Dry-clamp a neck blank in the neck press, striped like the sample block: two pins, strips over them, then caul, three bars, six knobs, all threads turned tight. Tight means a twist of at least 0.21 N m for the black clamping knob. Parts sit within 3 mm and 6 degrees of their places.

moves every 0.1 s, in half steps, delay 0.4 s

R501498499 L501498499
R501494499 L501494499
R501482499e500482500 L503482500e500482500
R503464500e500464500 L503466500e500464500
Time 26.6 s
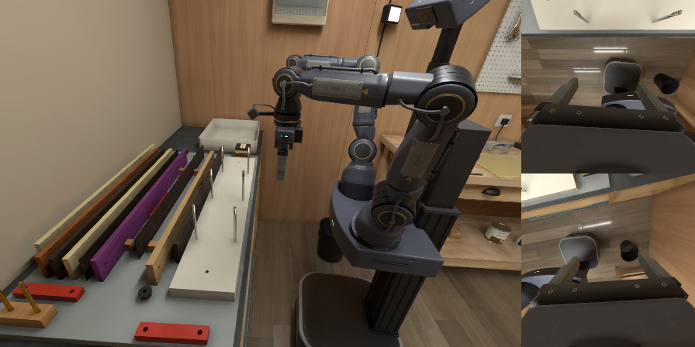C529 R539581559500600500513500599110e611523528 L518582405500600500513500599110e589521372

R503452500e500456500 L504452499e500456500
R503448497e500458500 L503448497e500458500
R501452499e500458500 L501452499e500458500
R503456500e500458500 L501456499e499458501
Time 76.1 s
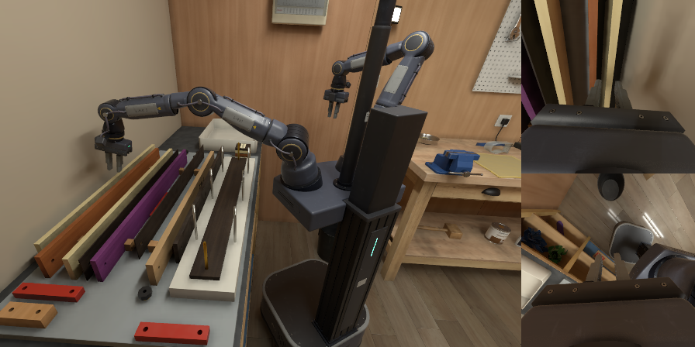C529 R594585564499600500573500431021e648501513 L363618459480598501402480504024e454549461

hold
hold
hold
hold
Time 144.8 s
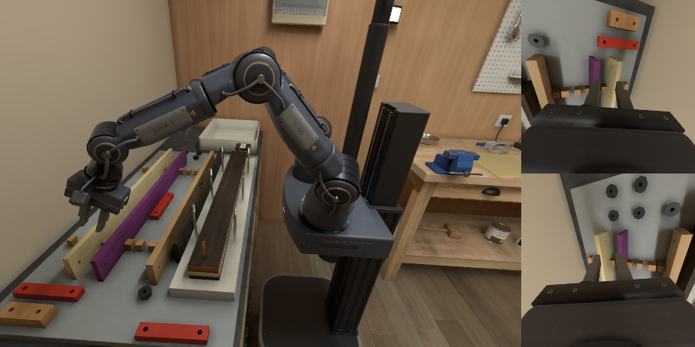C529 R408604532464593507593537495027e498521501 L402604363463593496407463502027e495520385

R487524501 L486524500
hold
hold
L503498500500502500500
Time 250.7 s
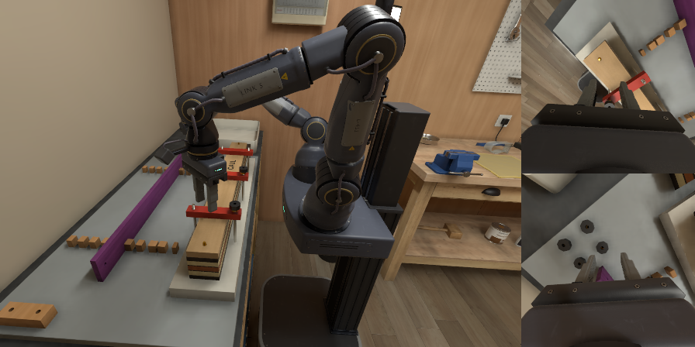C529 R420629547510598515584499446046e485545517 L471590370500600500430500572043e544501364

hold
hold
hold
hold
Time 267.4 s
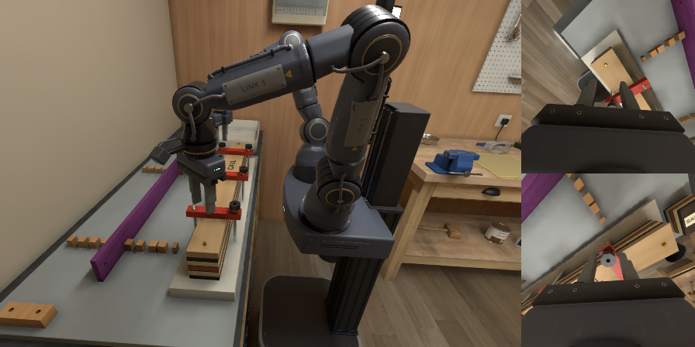C529 R459600503499600501553500585042e527506519 L471586362500600500425500566043e545501363

R418524568503488509500 L503514477
R420530566504488510500 L502504493
R420536566504488510500
R421542565506488509500
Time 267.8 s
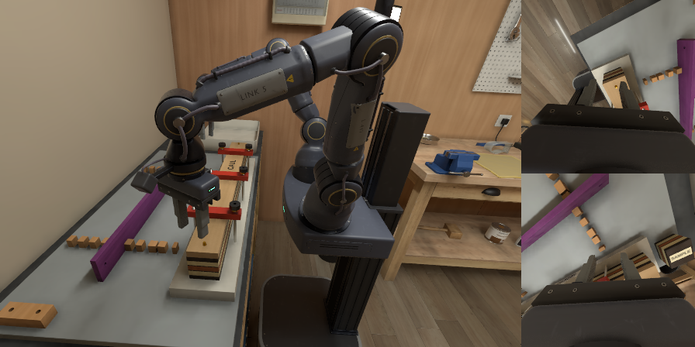C529 R438602519495600502546501589046e513516522 L470589342500600501413500549043e541502362

R424550559504490507500
R428556555504490507500
R435570551504490507500
R446576541504492507500
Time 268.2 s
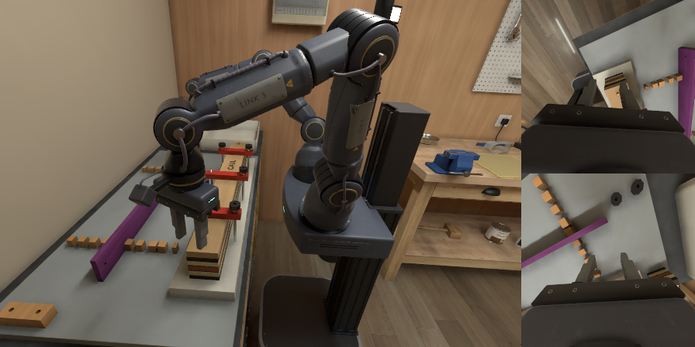C529 R420609534489599503538501593046e500529525 L470590340499600500412500548043e540502362

R464572526
R480558514
R491530503
hold
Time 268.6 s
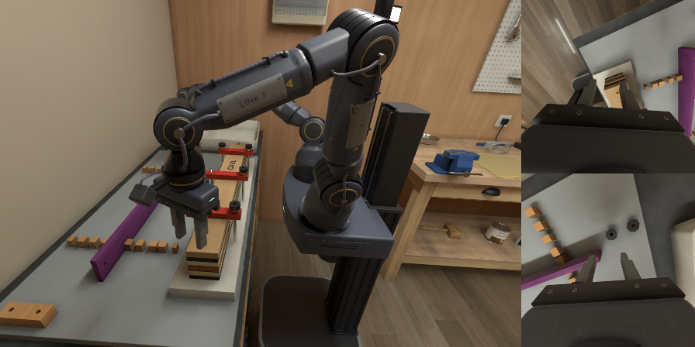C529 R407621545486599505531500595046e490544527 L470590340499600500412500548043e540502362

hold
R503498500
hold
hold
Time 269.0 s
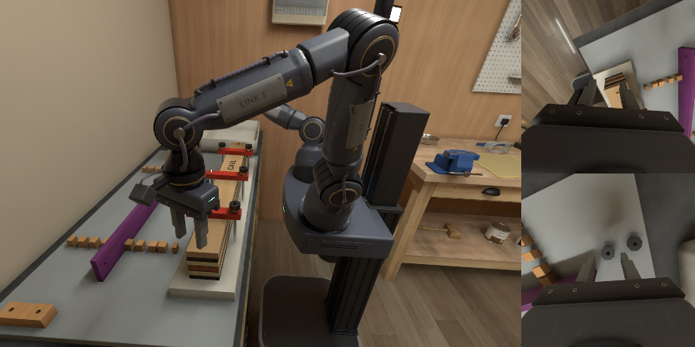C529 R401633549484599505530500595046e485557527 L470590340499600500412500548043e541502362

hold
R501508499
R500520500
R500534503
R500540503499500501500
R500536500
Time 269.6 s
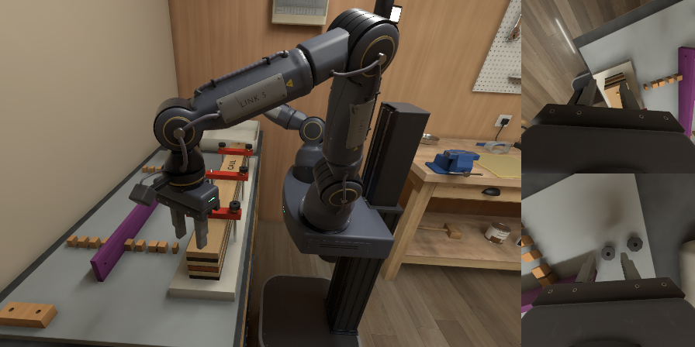C529 R401633549483598506530500595046e485557527 L470590340499600500412500548043e540502362

R500524500
R500510500
hold
hold
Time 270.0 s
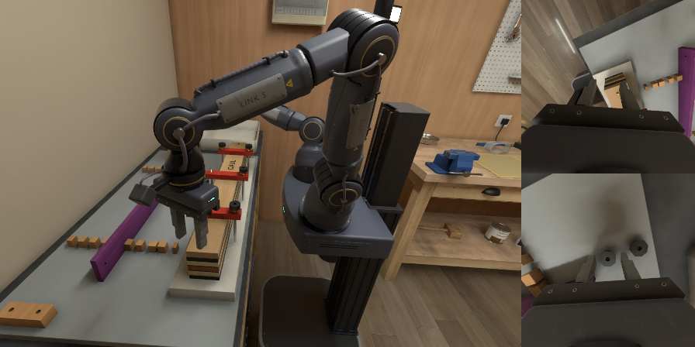C529 R400642549483598505530500595046e484562528 L470590340499600500412500548043e540502362

R503498500500500500460
R503498500500500500460
R503500500500500500460
hold
R501498499500500500460
R501498499500500500470
hold
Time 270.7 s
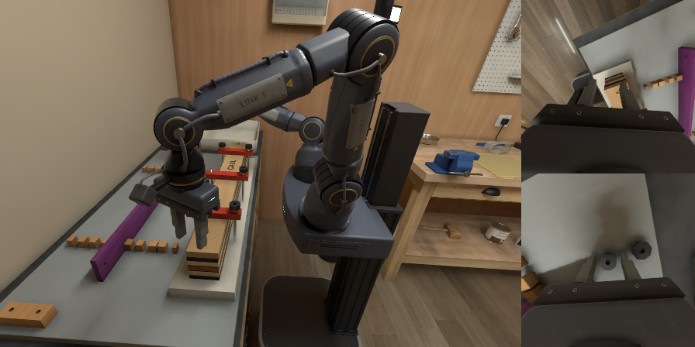C529 R400644549483598505530500595046e483564528 L470590340499600500412500548043e540502362

hold
hold
hold
hold
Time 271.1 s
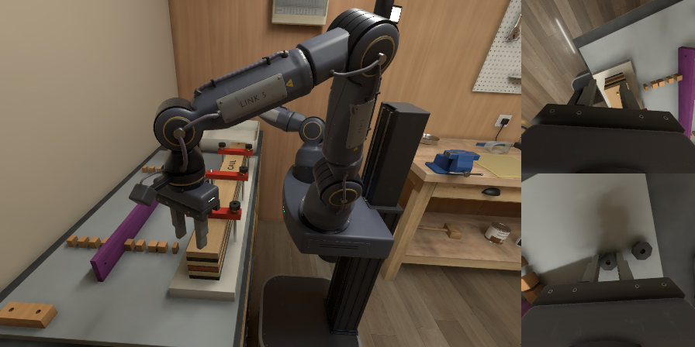C529 R400644549483598505530500595030e483564527 L470590340499600500412500548043e540502362

hold
R503470500
R504440496
R510412482
R518402464500498500500
R524406438
R531424420500496500500e531418481 L503500500
R536436407e533424477
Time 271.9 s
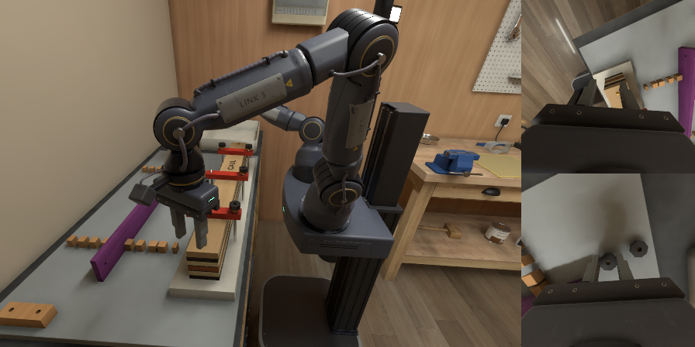C529 R400638549483598505530500595030e484560527 L470590340499600500412500548043e540502362

R537444403499496499500e530434471
R539450399499494499500e527442468
R539454396500494500500
R537458397500494500500
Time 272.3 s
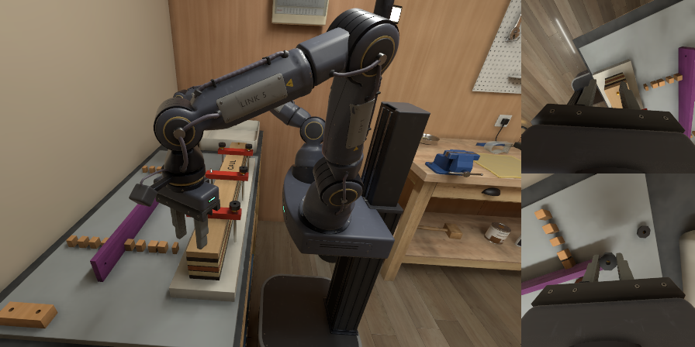C529 R405619536483598505528500596030e490541524 L470590340500600500412500548043e540502362

R539460396499494499500
R540464395499494499500
R541466393500494500500
R540468395500494500500
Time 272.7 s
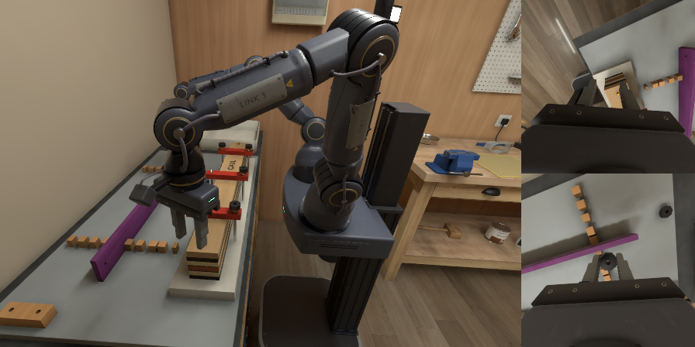C529 R412608514482598504524500597030e498527517 L470590340500600500412500548043e540502362

R540468395499494499500
R539472396499494499500
R539474393500492500500
R540476392500492500500
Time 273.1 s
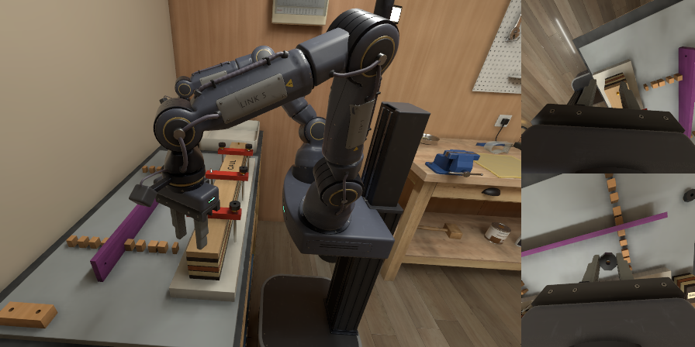C529 R420600491482598504520500598030e503518509 L470590340500600500412500548043e540502362

R542478390500494500500
R543482392500494500500
R541482393500494500500e498502455
R540484395499494499500
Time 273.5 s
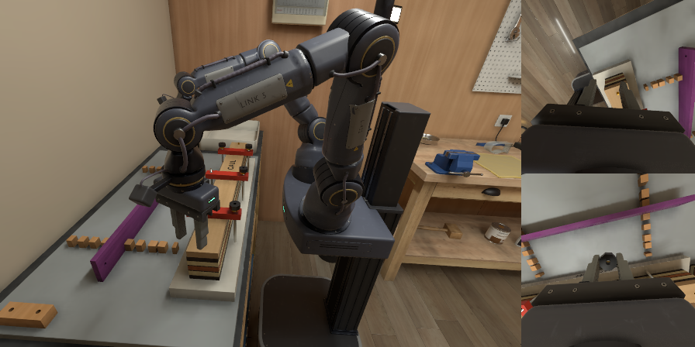C529 R428594467482598503515500599030e506514500 L470590340500600500412500548043e540502362

R540488392499494499500
R542492388500494500500
R542496388499496501500
R542500390499496501500
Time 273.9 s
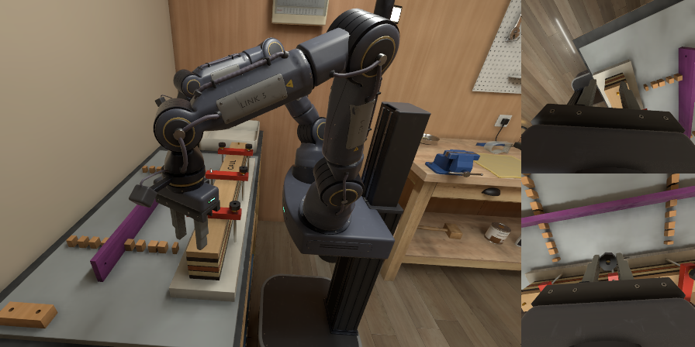C529 R437590443482598502510499599030e507513489 L470590340499600500412500548043e540502362

R541506393499496501500
R541520393499496501500
R537534403
R527544433
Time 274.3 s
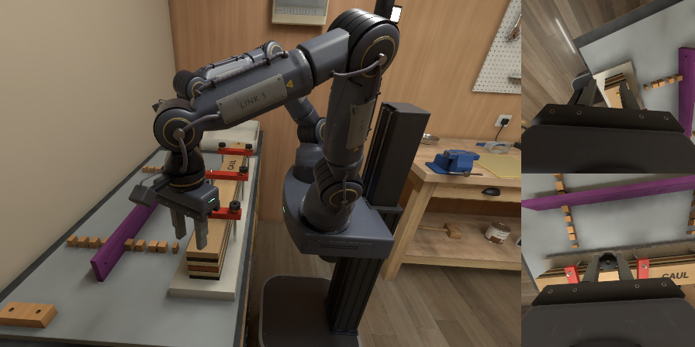C529 R446588416483598501506500600030e507516472 L470590340499600500412500548043e540502362

R518548461
R509530486
R504508499
hold
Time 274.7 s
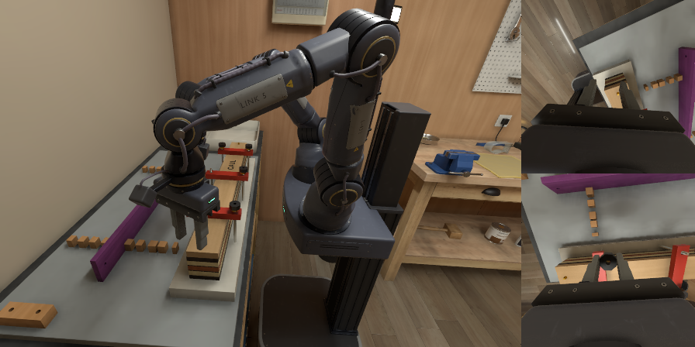C529 R454594393482598501504500600030e507523456 L470590340499600500412500548043e540502362

hold
hold
hold
hold
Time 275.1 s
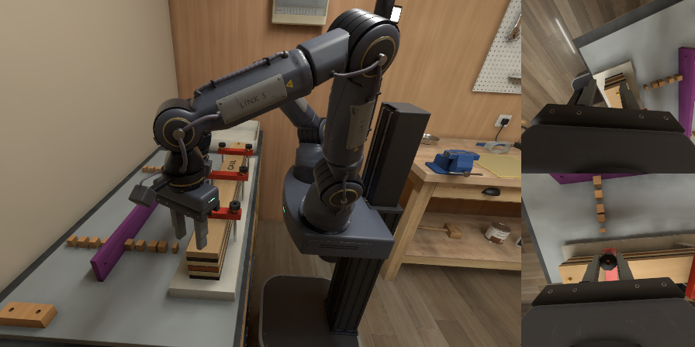C529 R455599390482598500504500600030e507524455 L470590340499600500412500548043e540502362

hold
hold
R501498504
hold
R503498503
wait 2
R510508504
R515516505501500499500
R513520504
R507518502
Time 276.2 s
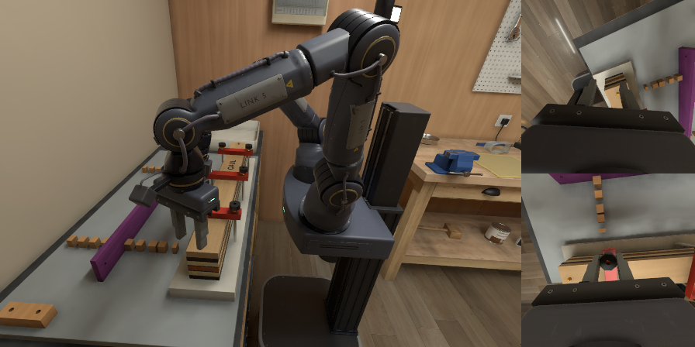C529 R455599390482598500504500600030e507524455 L470590340499600500412500548043e540502362

R501510501
R503502503
R503498503
hold
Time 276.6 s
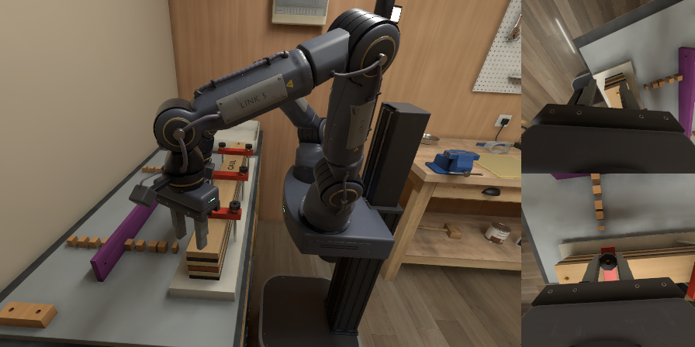C529 R457603390483598501504500600030e507524454 L470590340499600500412500548043e540502362

hold
R501504501
R501510501499500501512
R503508503
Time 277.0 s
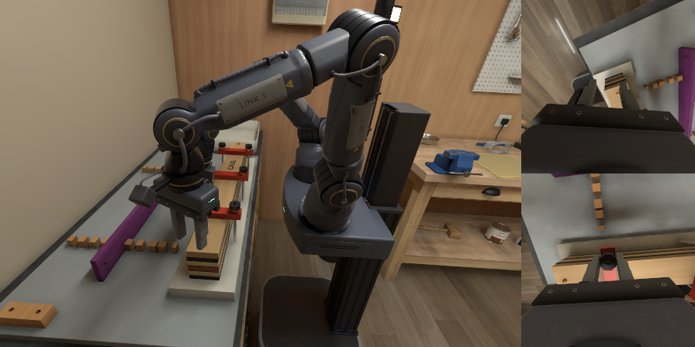C529 R457604390483598501504500600030e507524454 L470590340499600500412500548043e540502362

hold
hold
R501498501
hold
hold
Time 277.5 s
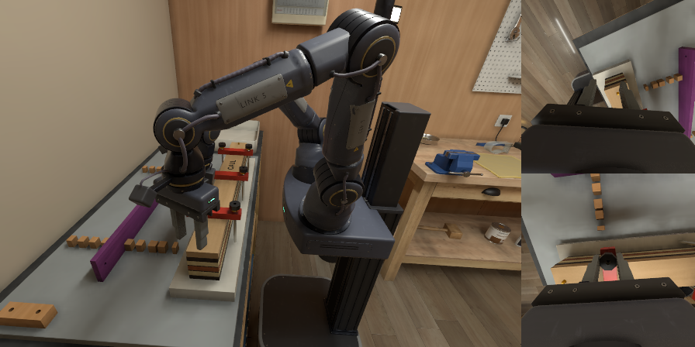C529 R457605390482598501504500600036e507525454 L470590340499600500412500548043e540502362

R503478503
R500460508500500500504
R489454544
R477460586500502500500
R470472610500506500500e494466578
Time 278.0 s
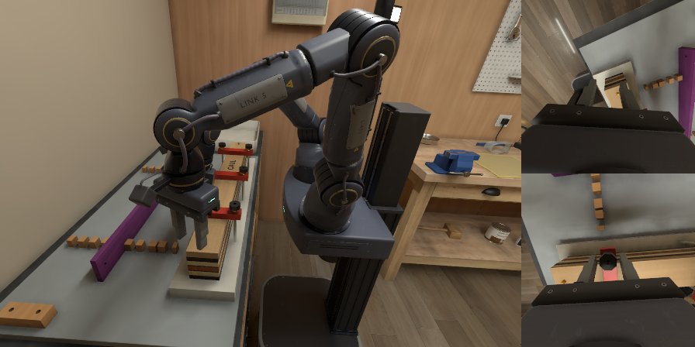C529 R457605390482598501504500600042e507525454 L470590340499600500412500548043e540502362

R467484618501508501500e496472579
R467494615501508501500
R467500615501510501500
R467504615501510501500
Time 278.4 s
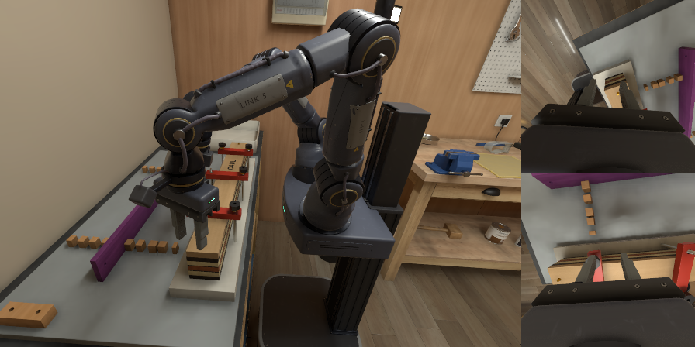C529 R453596406482598501506500600046e507517467 L470590340499600500412500548043e540502362

R465504617503510503500
R467506615503512503500
R467508618503512503500
R465510617501512501500
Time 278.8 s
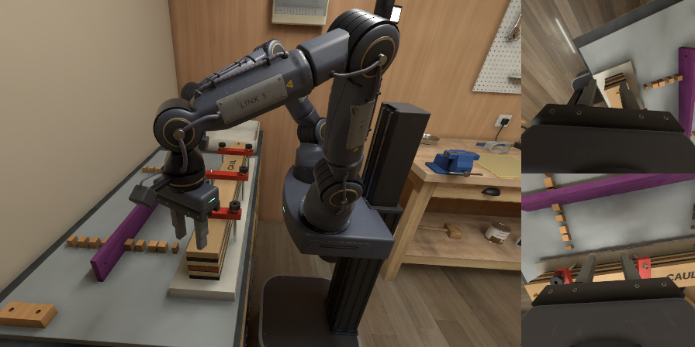C529 R446596428481598503512500599046e508513479 L470590340500600500412500548043e540502362

R465510617500514503500
R467512615501514504500
R467514613501512504500
R465516614503512503500
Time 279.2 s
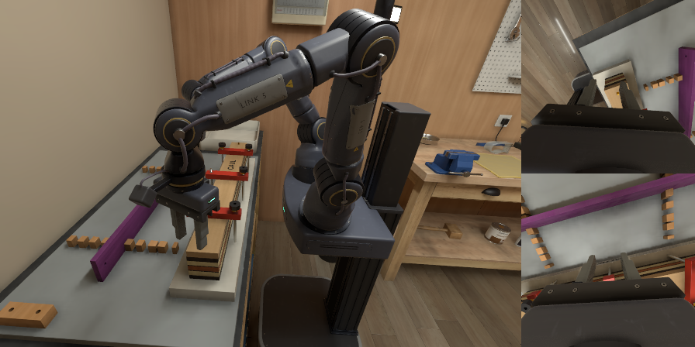C529 R438597453480598506520498598046e509511491 L470590340499600500412500548043e540502362

R465516617503514503500
R468518614501512504500
R467520615501512504500
R465522614501512504500e479526542
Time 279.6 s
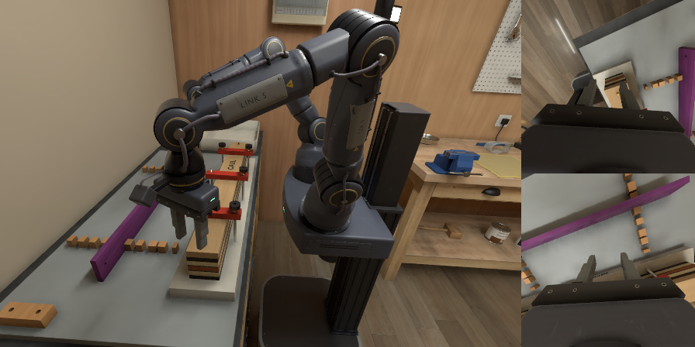C529 R429601481478597509531498595046e509512503 L470590340499600500412500548043e540502362

R465522611501512504500
R467524613501512504500
R467526610501510504500
R466530608501510504500
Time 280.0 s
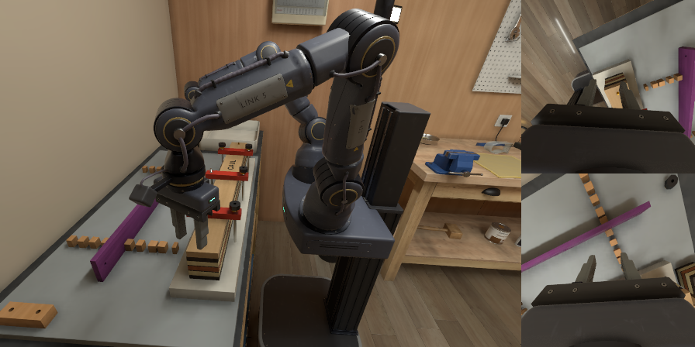C529 R422606506477597512540498592046e506517512 L470590340499600500412499548043e540502362

R465534611501510504500
R466538605500508506500
R467544604501508504500
R467554598500506503500
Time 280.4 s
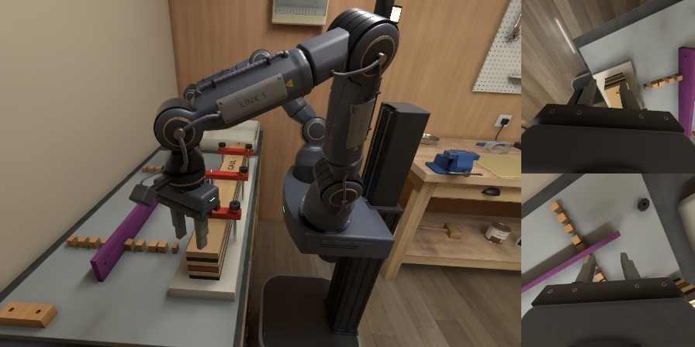C529 R414612531476596515548499588046e501525520 L470590340499600500412500548043e540502362

R469560589
R476560565501502501500
R484554538
R493530513
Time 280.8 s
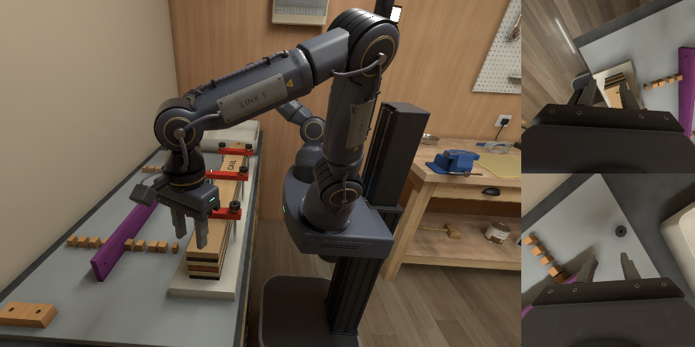C529 R407621551475595516552499585046e495535526 L470590340499600500412500548043e540502362

R500508503
hold
hold
R501498499
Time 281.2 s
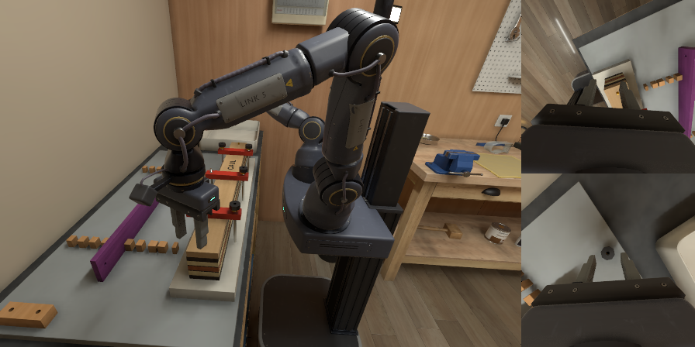C529 R402633564475595517553500585046e489551531 L470590340499600500412500548043e540502362

hold
hold
hold
hold
R501498499
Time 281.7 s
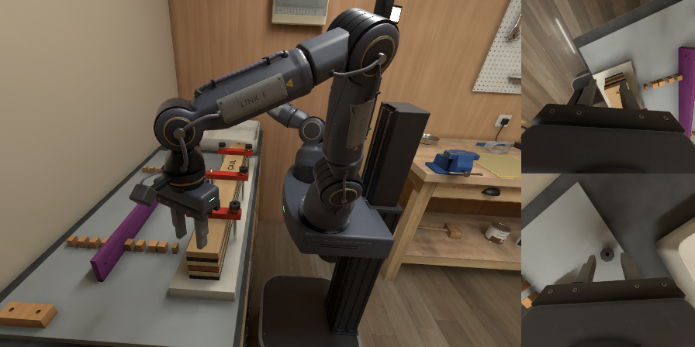C529 R402633564474595517553500585046e489552532 L470590340499600500412500548043e540502362

R500498497
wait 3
R501508501
R500520500
R499532501
R497538503499500501500
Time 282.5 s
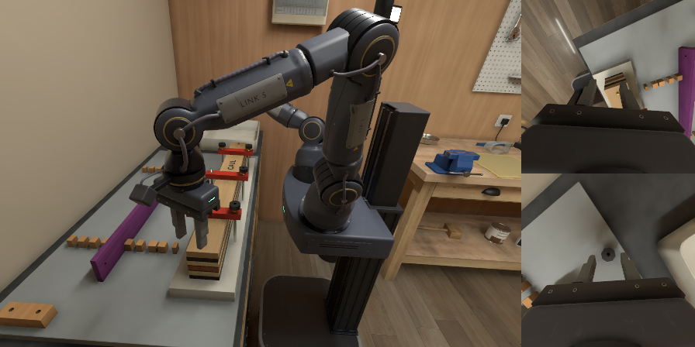C529 R402633563474595517553500585046e489552531 L470590340499600500412500548043e540502362

R497534503
R497524500
R500512500
hold
